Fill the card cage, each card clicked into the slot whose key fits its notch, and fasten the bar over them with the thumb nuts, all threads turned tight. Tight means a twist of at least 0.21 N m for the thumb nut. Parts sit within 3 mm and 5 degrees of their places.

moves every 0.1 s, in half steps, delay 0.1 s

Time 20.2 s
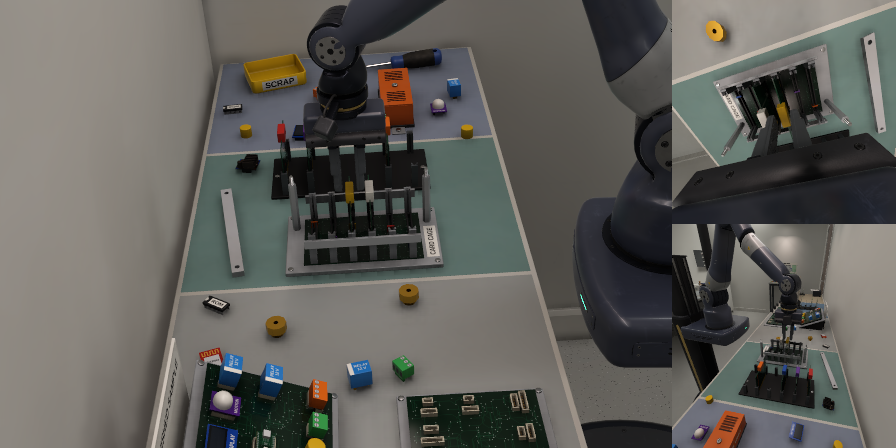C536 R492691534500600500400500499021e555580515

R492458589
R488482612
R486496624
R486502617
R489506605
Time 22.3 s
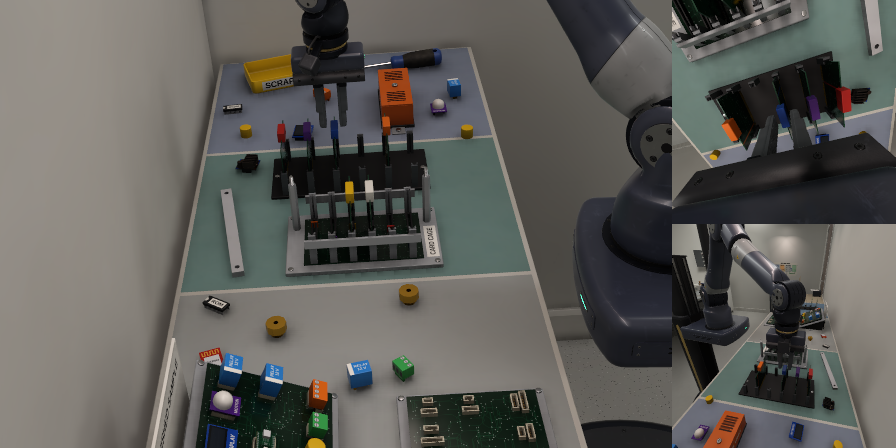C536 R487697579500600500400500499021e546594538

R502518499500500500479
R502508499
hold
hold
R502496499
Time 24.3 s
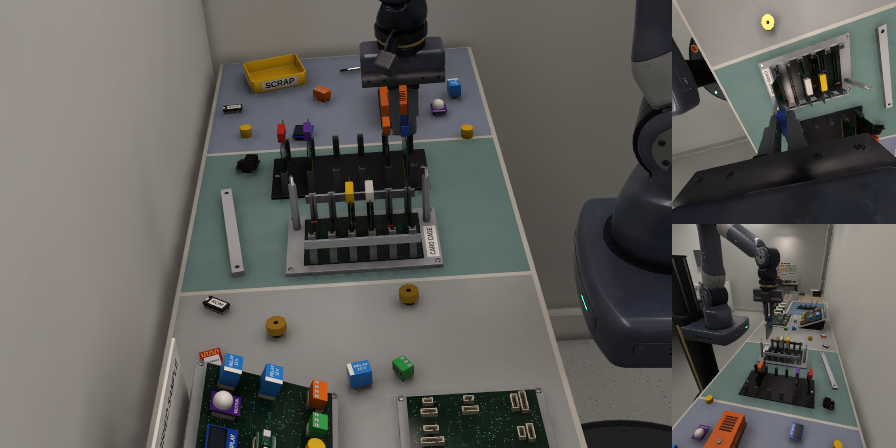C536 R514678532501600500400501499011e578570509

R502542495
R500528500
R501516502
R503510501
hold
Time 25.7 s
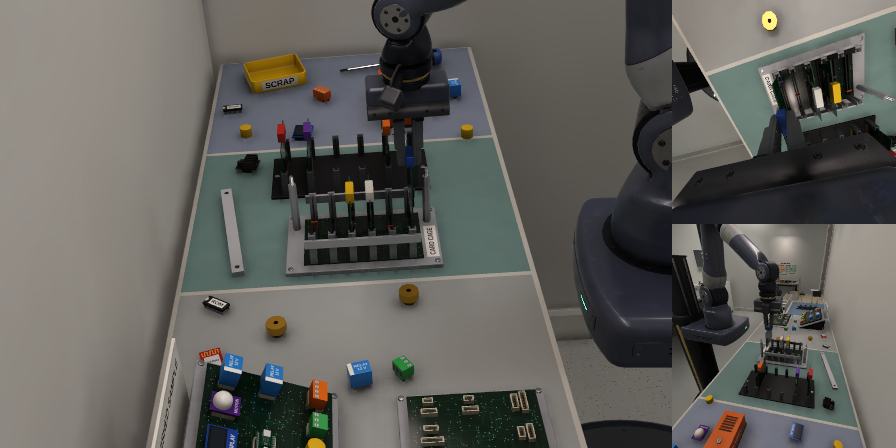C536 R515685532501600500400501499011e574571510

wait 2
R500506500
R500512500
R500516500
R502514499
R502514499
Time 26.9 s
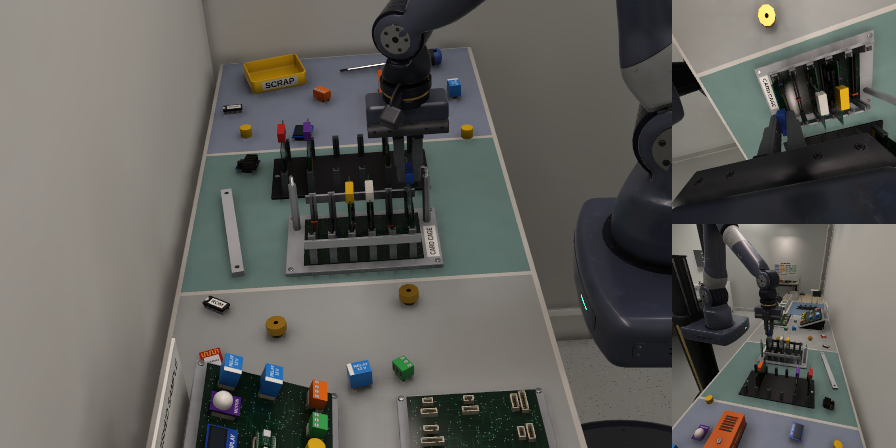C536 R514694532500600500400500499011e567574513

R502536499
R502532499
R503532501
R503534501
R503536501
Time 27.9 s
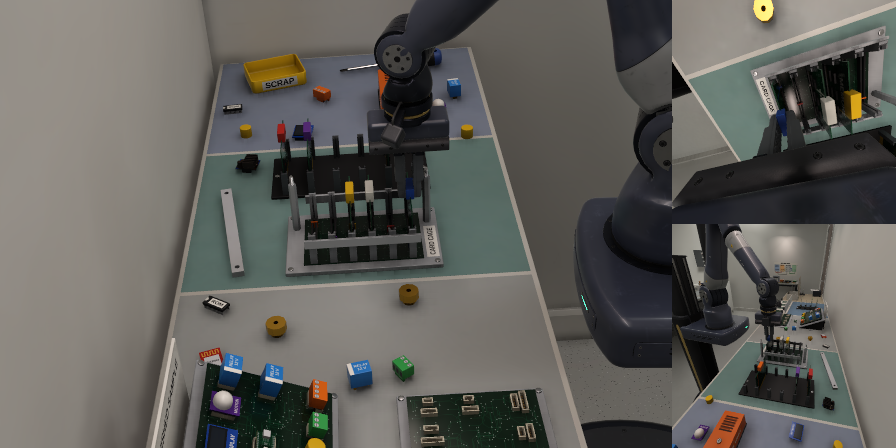C536 R514699532500600500400500499011e565575514

hold
hold
R503498501499500498510
hold
hold
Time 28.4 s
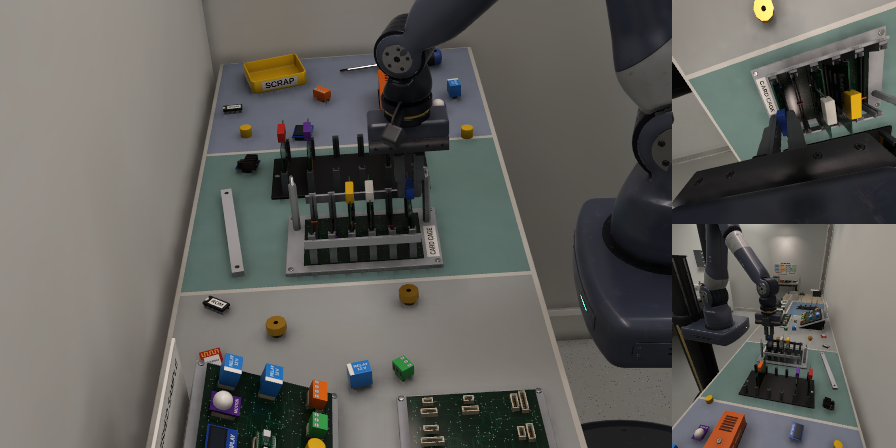C536 R515699532500600500400500499020e565575514

R500498500
R500496500
R500482500
R500466504
R498446529
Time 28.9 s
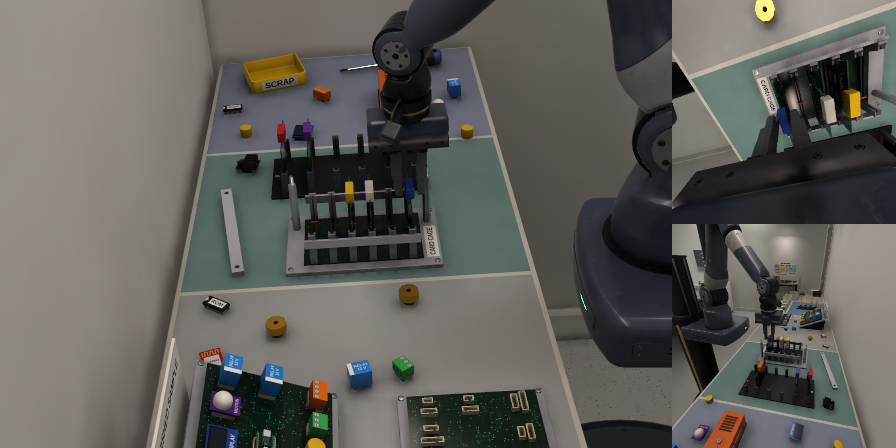C536 R514696532501600500400501499021e567574513

R493438560
R488456595
R486482617
R486498624
R485502622
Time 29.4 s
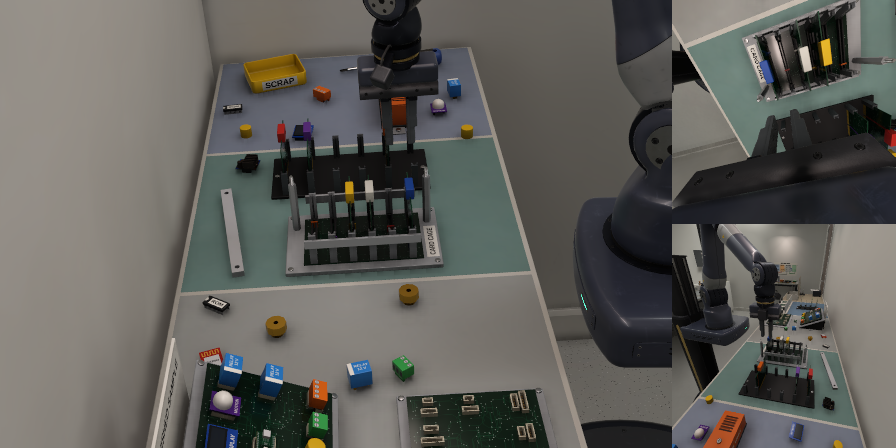C536 R511686554501600499400501499021e567576522

R487508604
R490512583
R492514557
R497514536
R498512518
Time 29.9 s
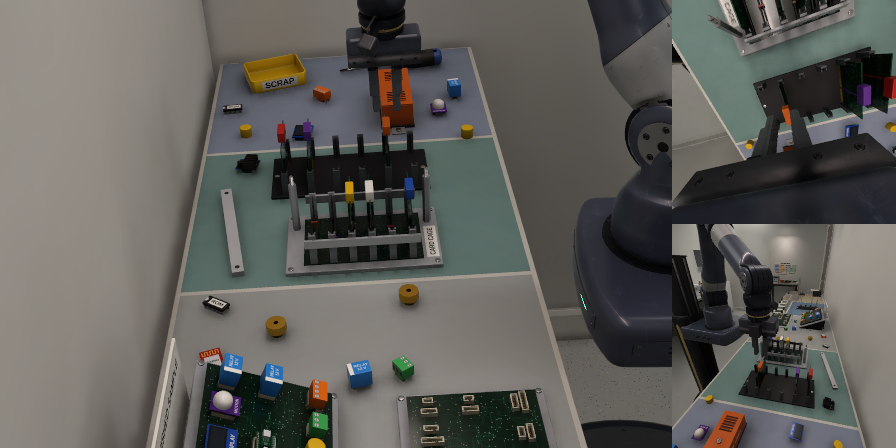C536 R508688577501600499400501499021e561582533

R499510509
R501508502
hold
R500502500
hold
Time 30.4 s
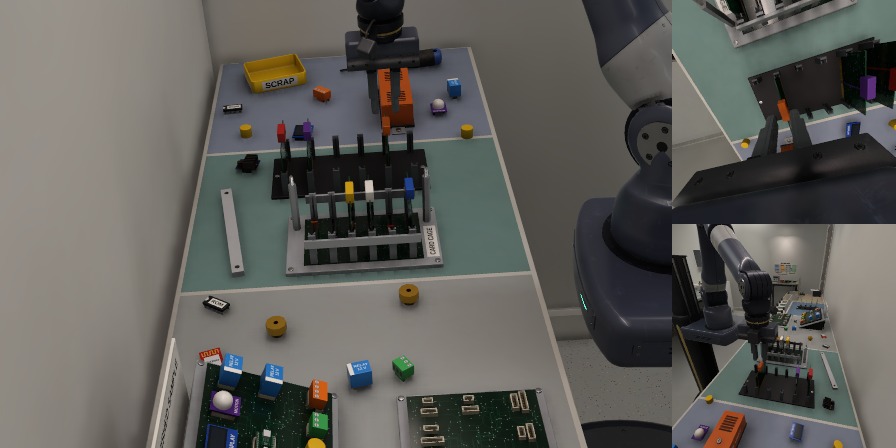C536 R508691579501600499400501499021e560583535

hold
hold
R502508499501498502500
R502520499
R500532500500500500500
R498536501
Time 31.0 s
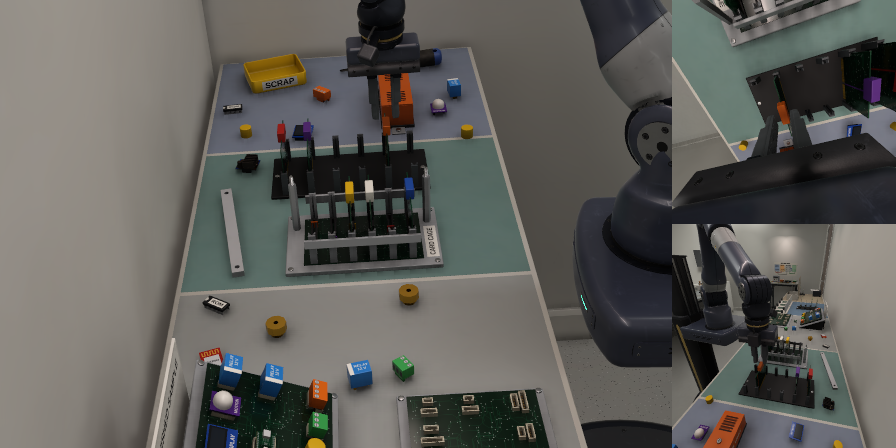C536 R508695579500600500400500498021e558585536

R499530498
R501520497500500500479
R502508499
hold
hold
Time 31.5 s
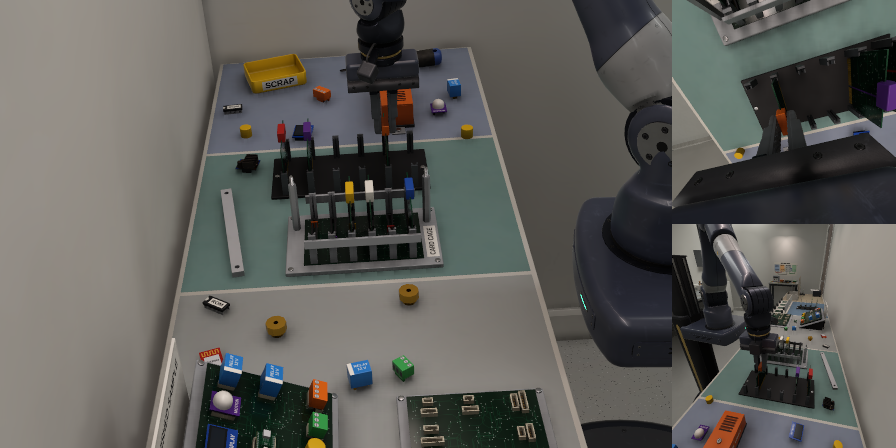C536 R508700579501600500400500499011e556586538

R502496499
R502480499
R502458499
R502422499
R498394494
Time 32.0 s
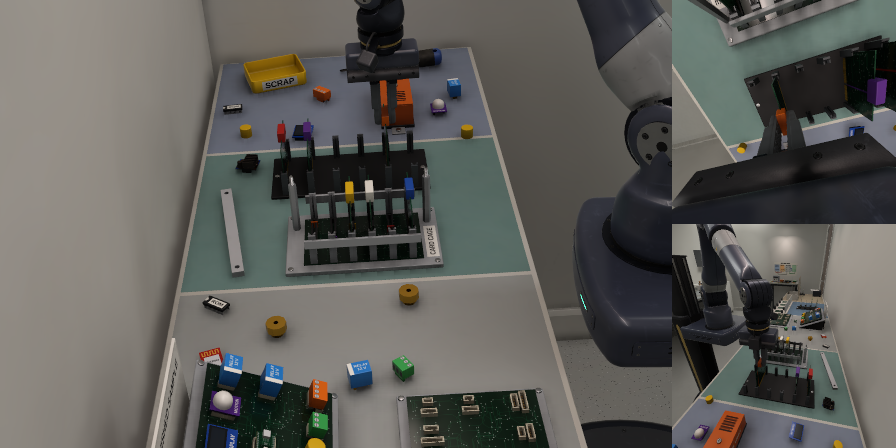C536 R508690579500600500400500499011e560583535

R485390472
R467404444500500500500
R450438416
R436472396
R431494388
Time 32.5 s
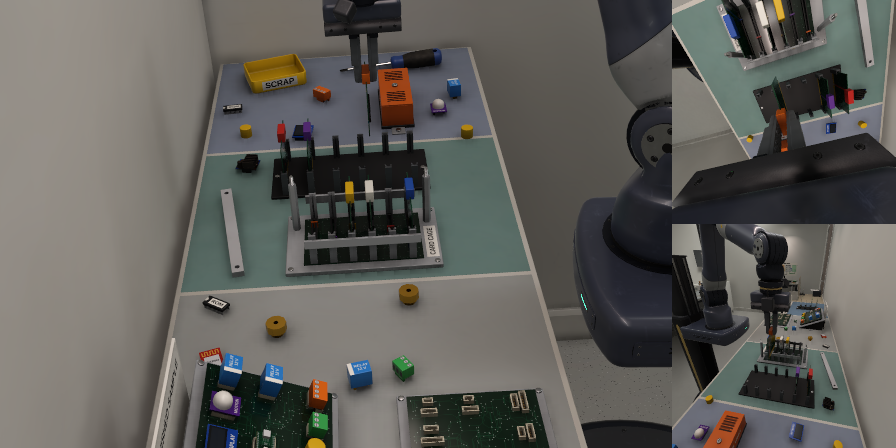C536 R497670562500600500400500499011e563577522

R431500388
R432508387
R437518394
R452540422
R472560455
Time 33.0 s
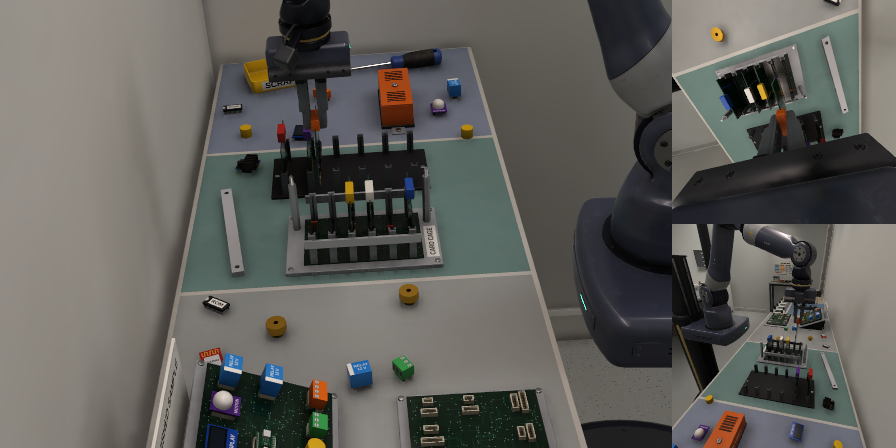C536 R480674534501600500400501499011e554580514

R489558483
R498542494
R503526501
R503516501
R501510502
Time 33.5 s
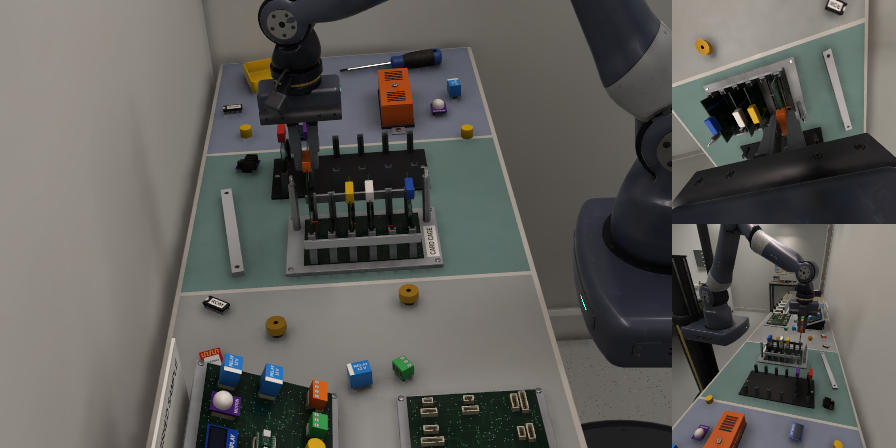C536 R478685531500600500400500499011e549583514

hold
R503500501
hold
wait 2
R503504501
R503510501
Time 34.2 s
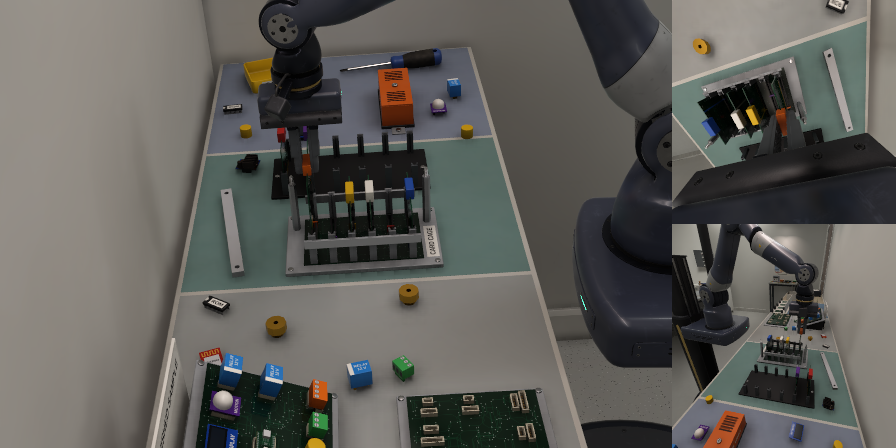C536 R478686531500600500400500499011e548584514

R502512499
R502512499
R502514499
R503516501
R502522499
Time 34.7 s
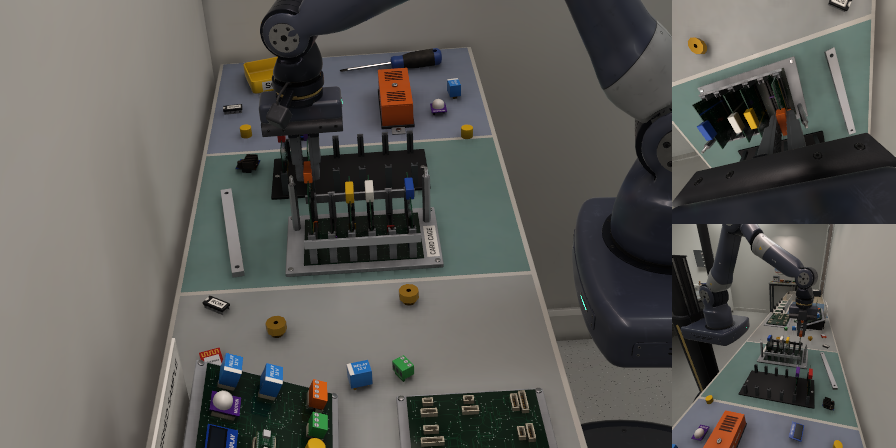C536 R478690531500600500400500499011e547585514

R502532499
R502538499500500500500
R504542500
R504544500
R504544500
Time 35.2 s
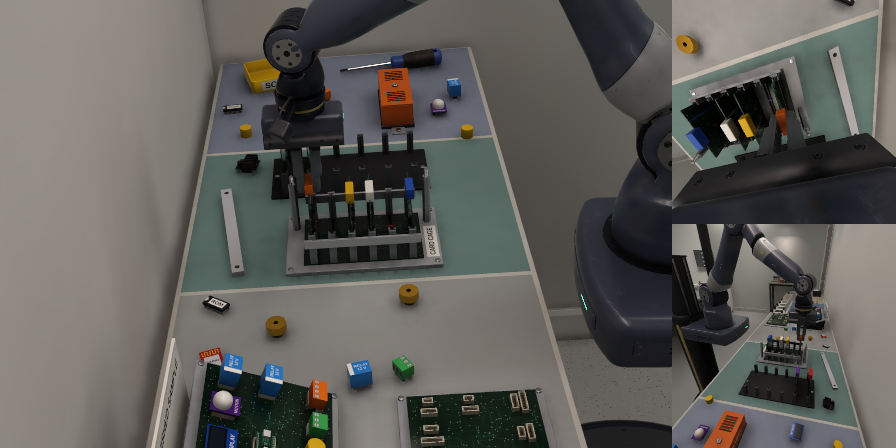C536 R478696531499600500400499499011e544587515

R504542499
R502542499
R502544499
R502536499
R504524499
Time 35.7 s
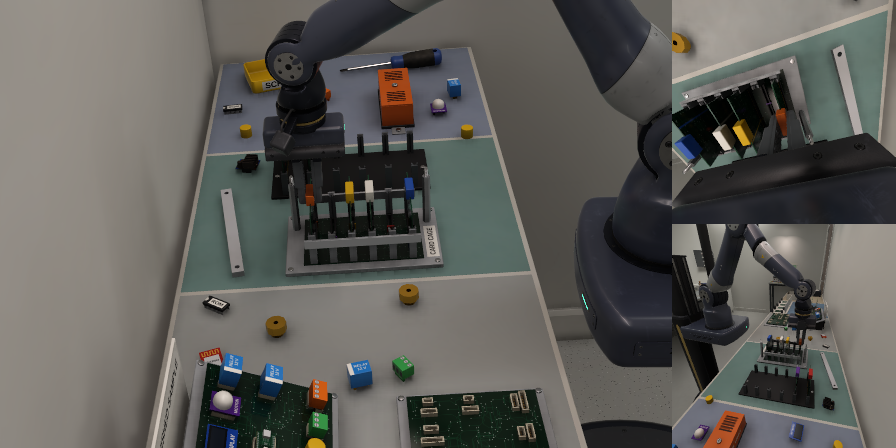C536 R478699532499600500400499499011e542588516

R504510499
R504504499
R504498499
hold
hold
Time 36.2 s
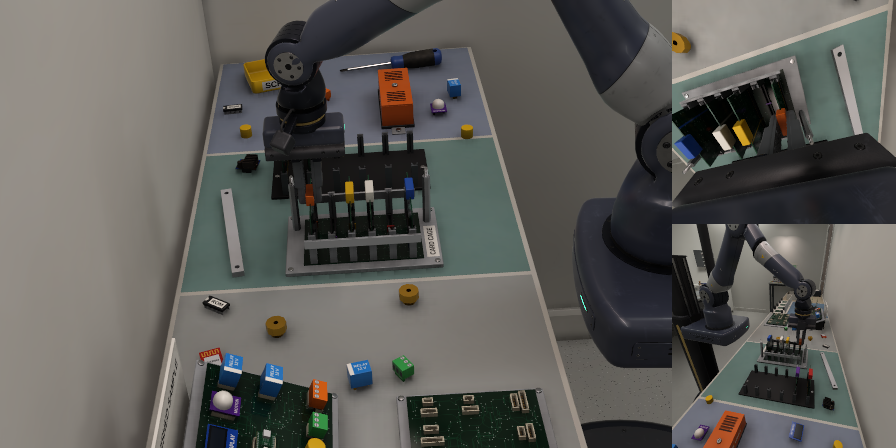C536 R478699532500600500400500499011e543588515

R504498499499500498510
hold
hold
R502498499500500500500
R501490502
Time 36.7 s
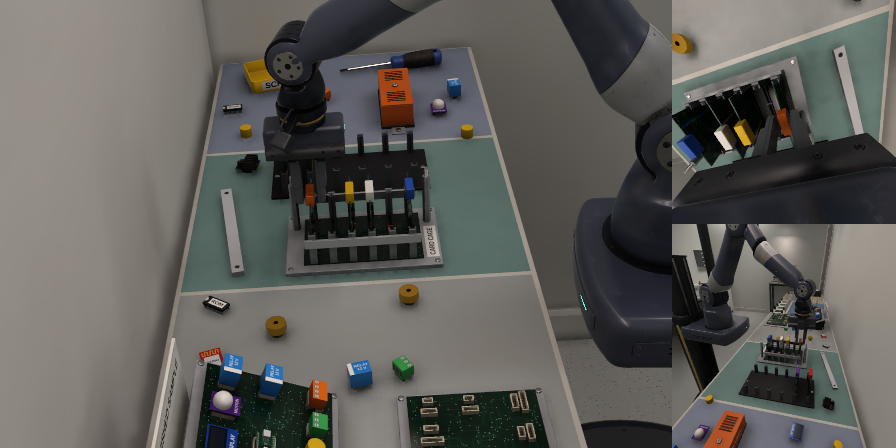C536 R478699531500600500400500499021e543588515

R501474502
R501456514
R500438539
R500442573
R498468604
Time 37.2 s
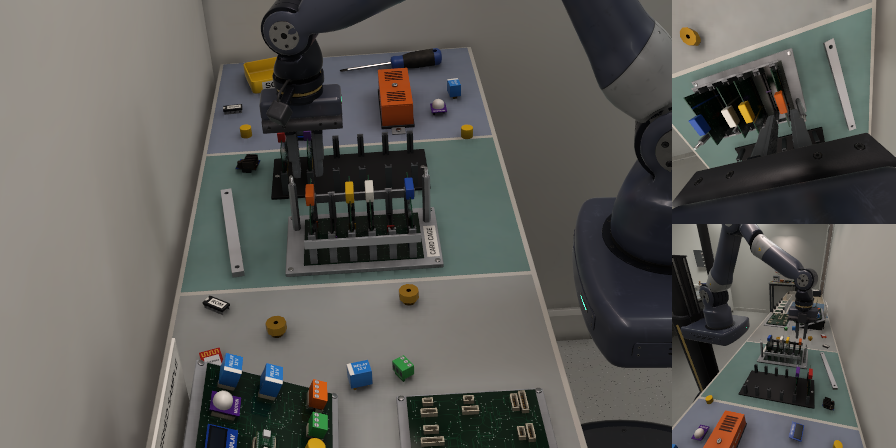C536 R478687540500600500400500499021e547585518

R497492619
R497498624
R496502611
R496508596
R499512574
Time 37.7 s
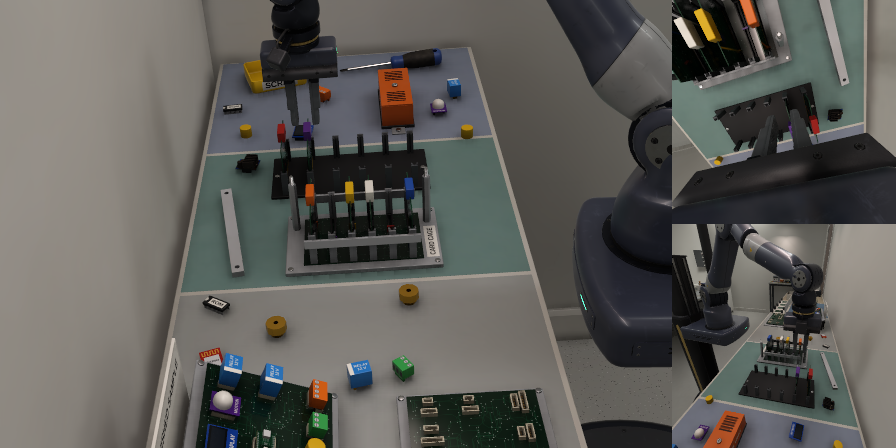C536 R477686570500600499400500499021e544593533

R501514551
R501512530
R501510514
R502510506
R503508501
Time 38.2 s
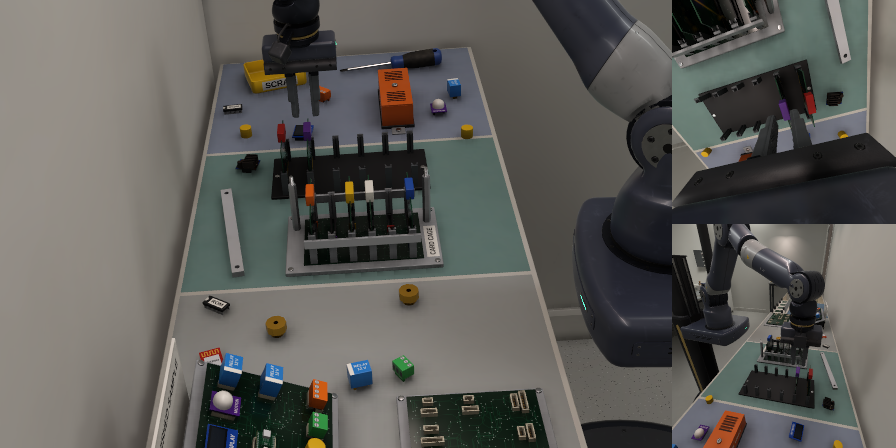C536 R476690579500600500400500499021e542597538

R502504499
hold
hold
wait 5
R502506499
R501518497
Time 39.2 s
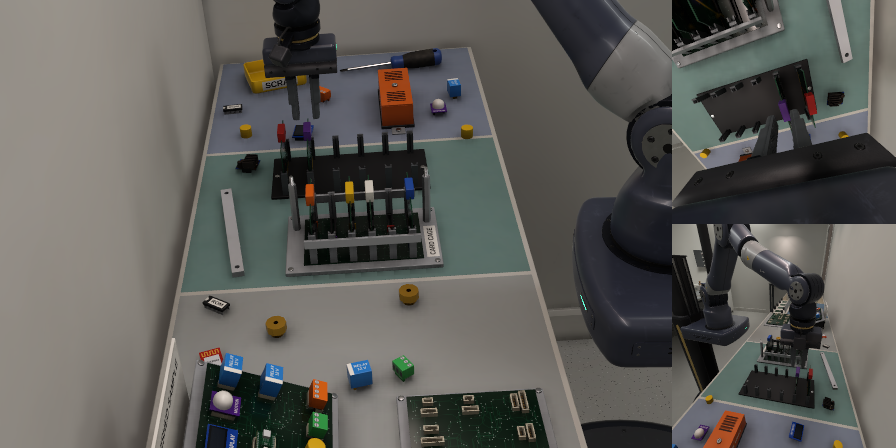C536 R476691579500600500400500499021e541598538

R501530497
R502536499
R503530501
R502518499500500500479
R502508499
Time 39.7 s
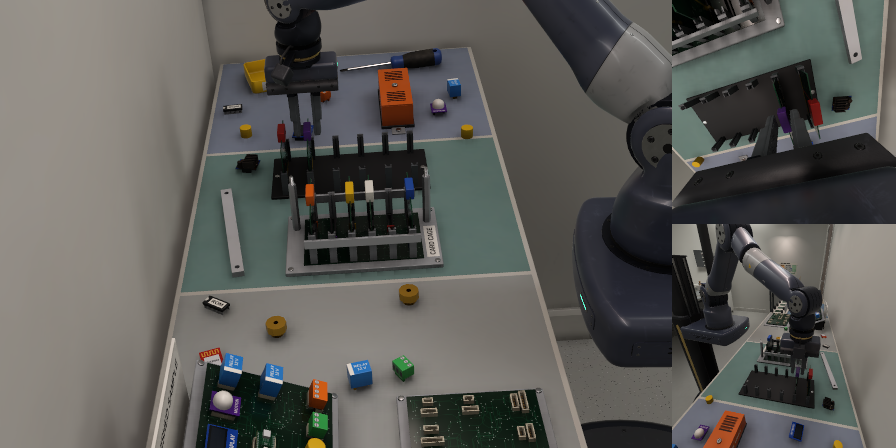C536 R476699579500600500400500499019e539600539

hold
hold
R502496499
R502480499
R502458499
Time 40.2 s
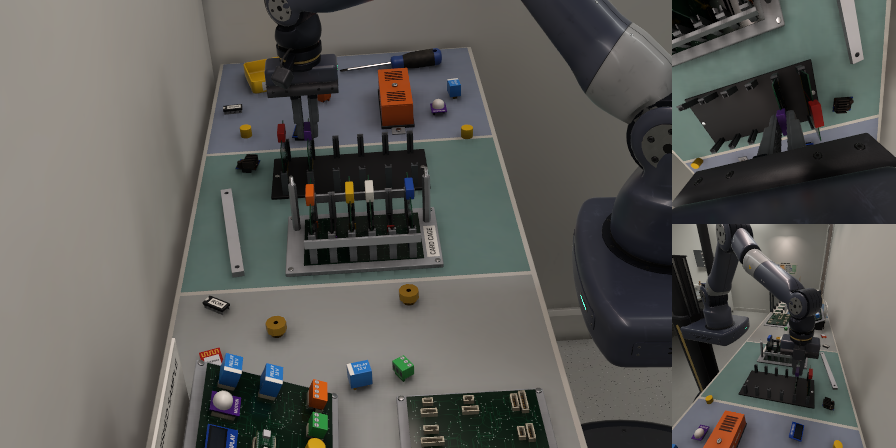C536 R476698579500600500400500499011e540600539

R502424499
R502394495500502500500
R506390476500516500500
R511406457500534500500
R513440450500560500500
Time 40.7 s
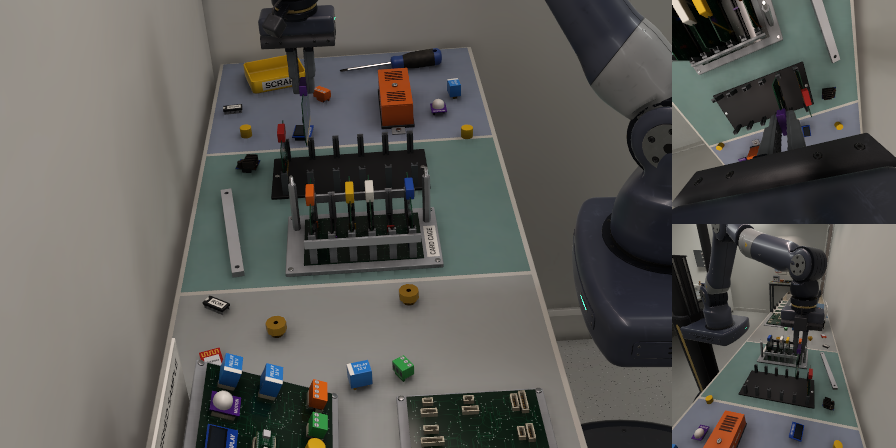C536 R477673574500600500401500512011e547590532

R512470453500584500500
R509488456498596501500
R507494458498596501500
R510496460500596500500
R510498460500596500500
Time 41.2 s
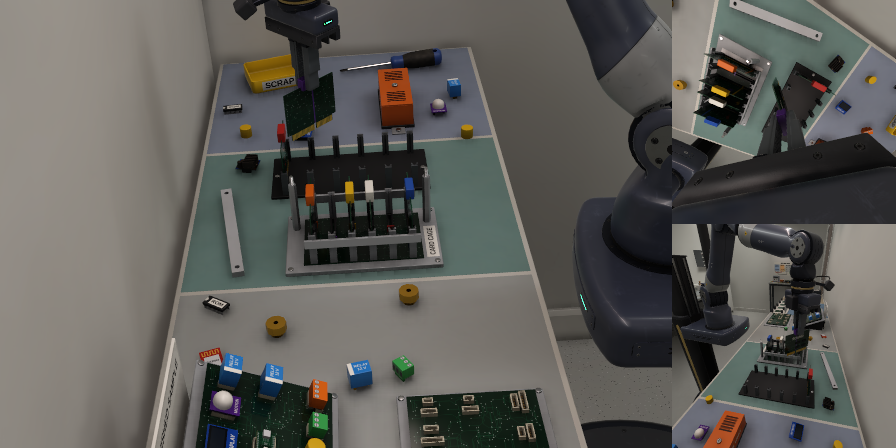C536 R480669562500600500444500583011e551584525

R509498458500596500500
R509498458500596500500
R510500460500596500500
R510498460498598501500
R509498458499598503500
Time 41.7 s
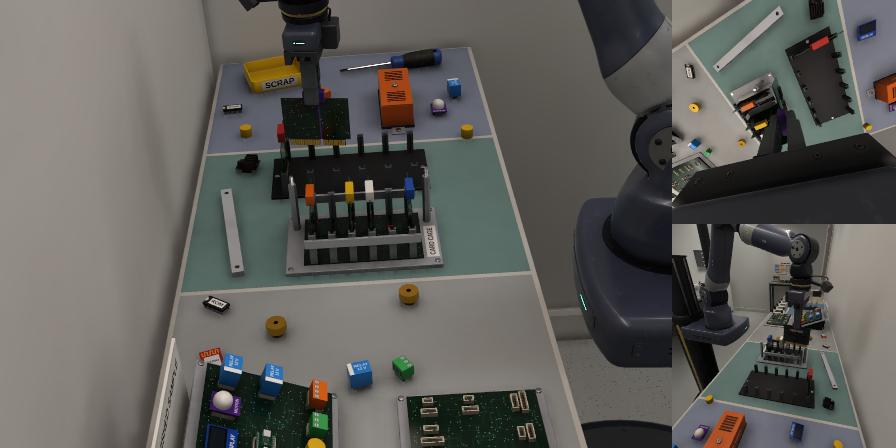C536 R482669550500600500532500595011e555581520

R509500458500598500500
R510500460500596500500
R510502460500596500500
R512506454498596501500
R512518453498590501500
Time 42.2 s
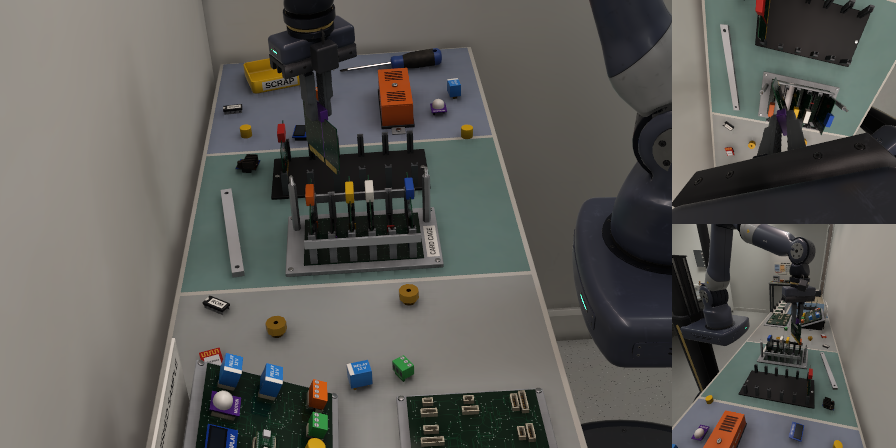C536 R484670539500600500595500532011e558578515

R509538458500562500500
R508556465500534500500
R504554481
R502542495
R503528501
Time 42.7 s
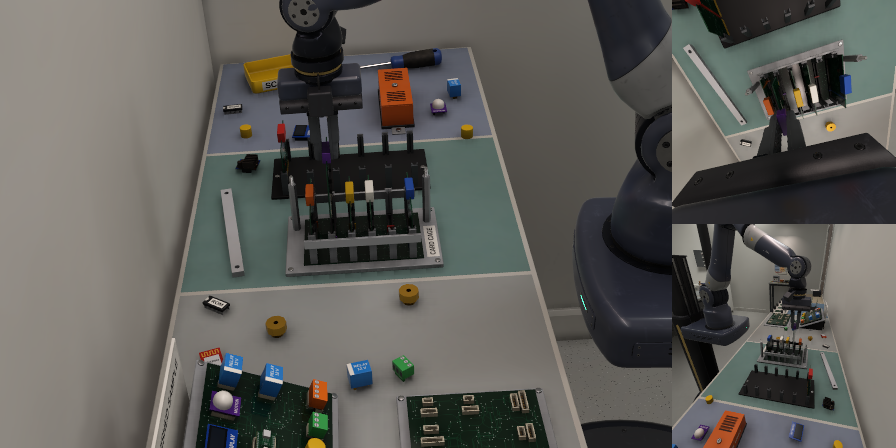C536 R486683531501600500600499501011e555580513

R503514501
R502508499
R500504500
hold
hold
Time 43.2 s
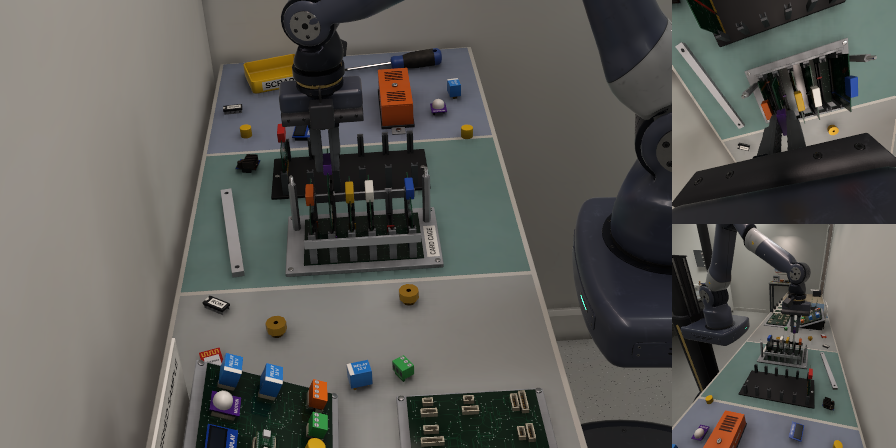C536 R486685531501600500600499502011e554580513

hold
R501504504500502500500
R501510504
R501514502
R503514501
R503514501
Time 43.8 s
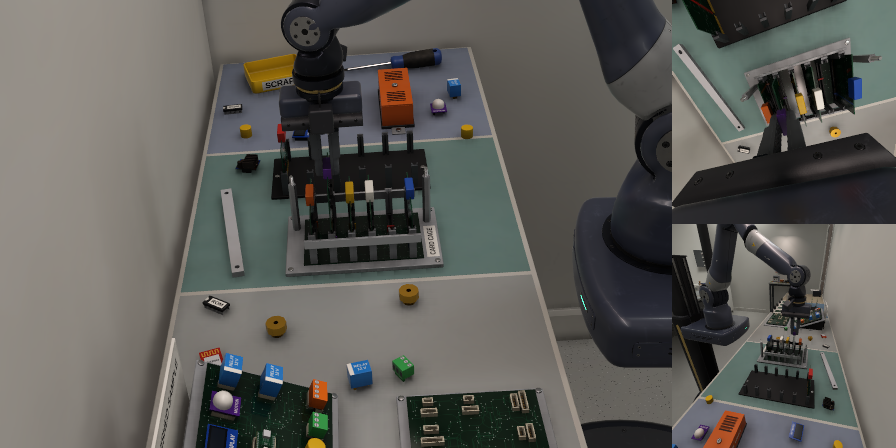C536 R486688532501600500600499501011e552581514

R500514500
R500520500
R502532499
R502536499
R502542499
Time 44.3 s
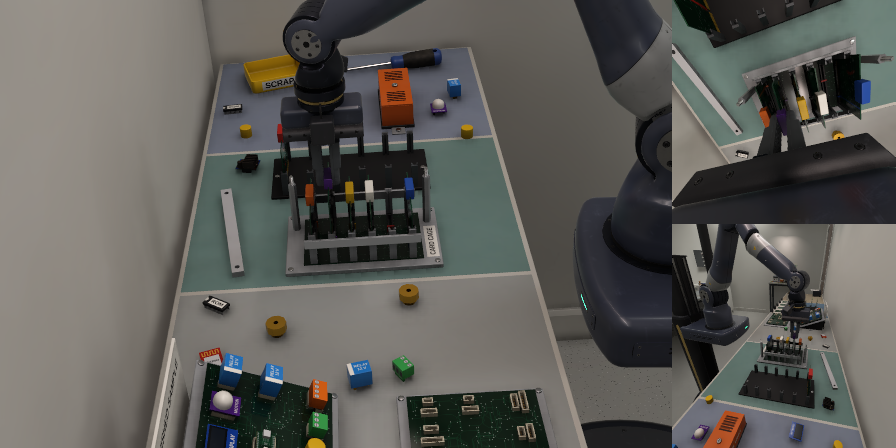C536 R485693532500600500600500501011e549583515

R502544499
R504540499
R502538499
R502542499498500501500
R502540499
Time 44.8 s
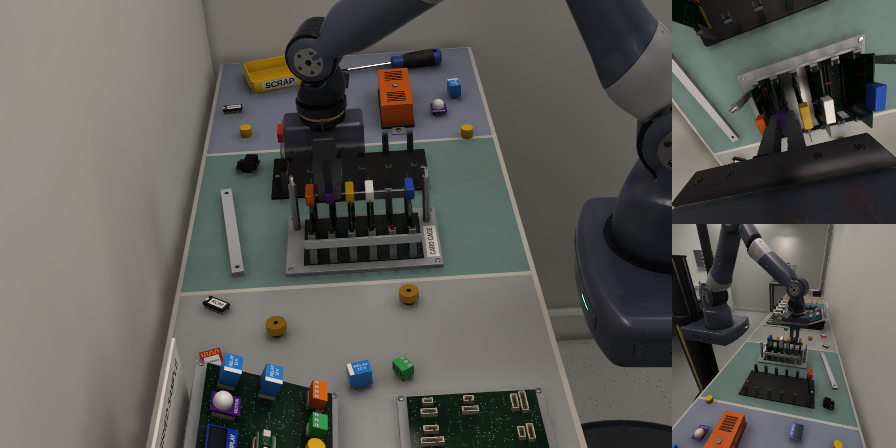C536 R485699532500600500600500501011e546585516

R502534499
R504524499
R504510499
R504502499
R502498499
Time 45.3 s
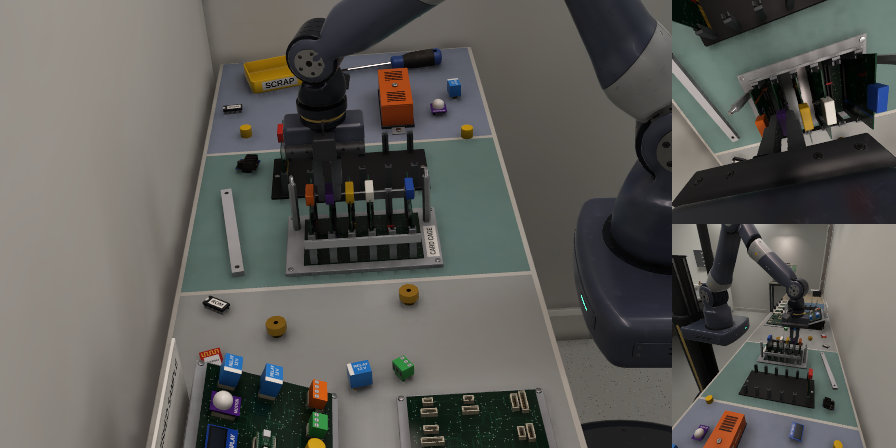C536 R485699532500600500600500501011e547585515

R502496499
hold
hold
R502498499500500500500
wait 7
R502498499500500500510
hold
hold
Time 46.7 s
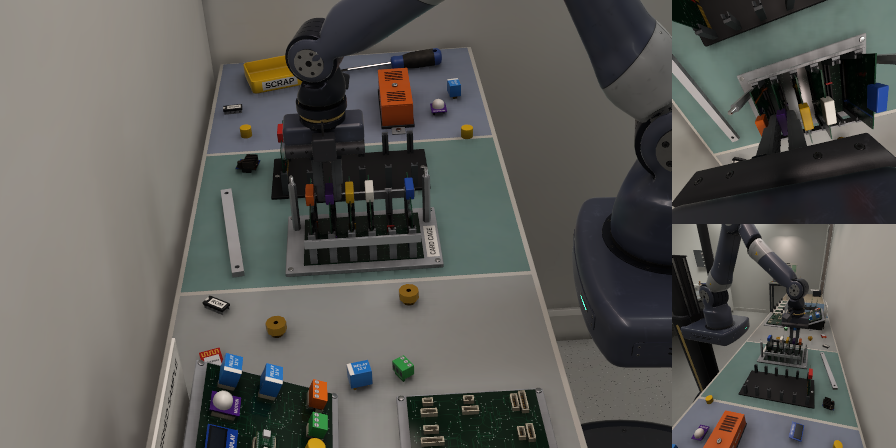C536 R485698532500600500600500501021e547585515

hold
R503496501
R503480501
R498460507
R487442533
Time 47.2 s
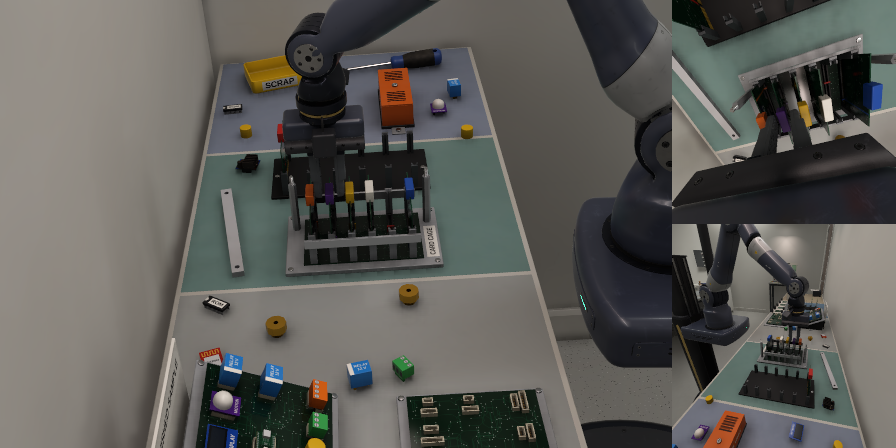C536 R485694532500600500600500501021e549583515

R476440565
R464462595
R454486614
R452500620
R452502615
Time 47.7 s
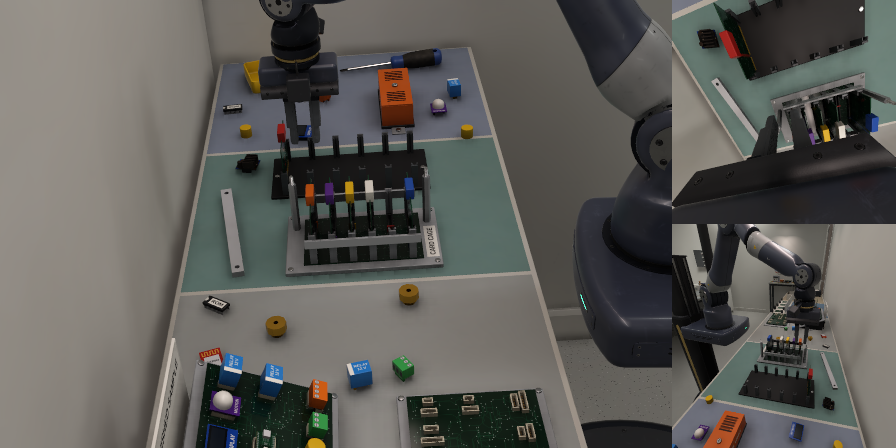C536 R474686558500600499600500501021e544590527

R461506599
R469510581
R479512556
R488514535
R494512517
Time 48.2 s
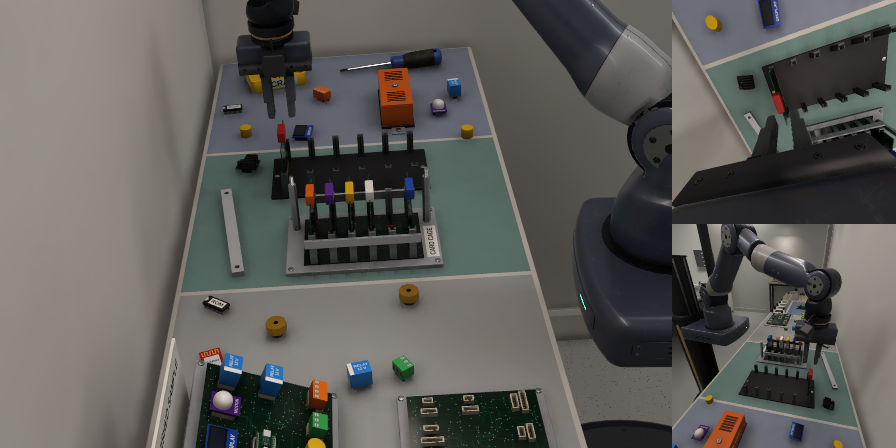C536 R466689578500600499600500501021e536603538

R498510507
R501506502
hold
R502500499
hold
hold
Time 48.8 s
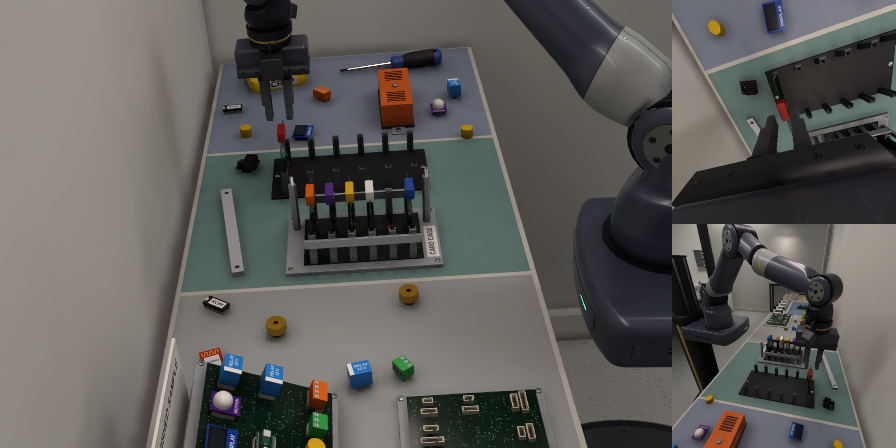C536 R466690579500600500600500501021e535605539

R502508499
R502520499
R502532499
R502536499
R502530499
R502518499500500500479
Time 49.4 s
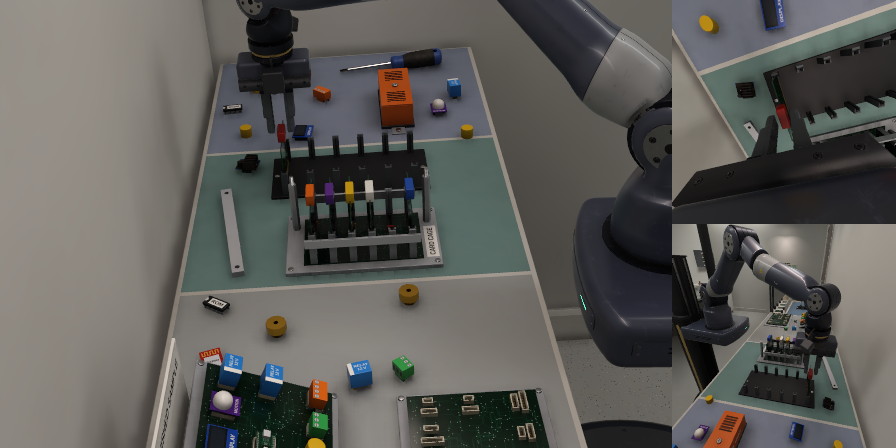C536 R466698579500600500600500501021e533608540

R502508499
hold
hold
R503494501
R502480499
